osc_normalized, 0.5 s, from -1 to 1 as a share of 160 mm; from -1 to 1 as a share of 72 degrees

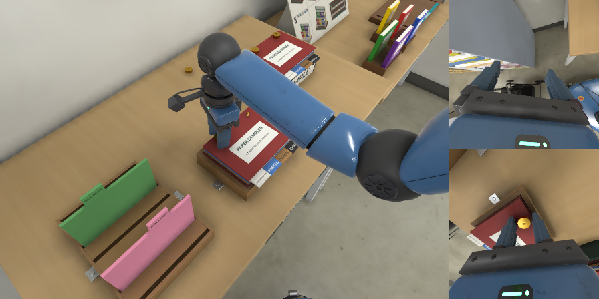R 534 -338 86, 0 0 -100, 80 -60 0, 35. L 405 316 241, 62 19 -76, -40 -76 -51, 94. Base. Camera 342 40 611, 25 -54 -81, -90 -44 2

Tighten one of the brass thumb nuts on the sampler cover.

[0.001, -0.001, 0.000, 0.003, 0.006, 0.830, 0.25, 0.000, 0.000, 0.000, 0.000, 0.000, 0.000, -1.00, 0.000, 0.000, 0.000]
